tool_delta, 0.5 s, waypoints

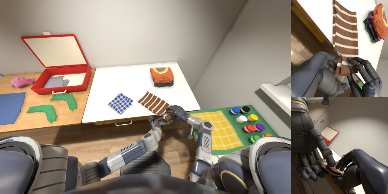R 163 636 309, -56 71 43, -56 -71 43, 18, tips 15 30 124, 21 61 125, 4 64 125, -13 61 122, -27 63 109. L 154 633 258, 89 22 41, 44 -69 -57, 46, tips 15 -16 124, 21 -78 125, 4 -77 125, -13 -78 122, -27 -80 110. Base. Head 0 54. Camera 1430, 0 81 58, 100 0 0

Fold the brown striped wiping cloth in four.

R500496498500500500501t500501500i500502500m500499500r500503500l500503500 L495496499500500500499t500501500m500500500r500500500l500500500 B500500500 E501500
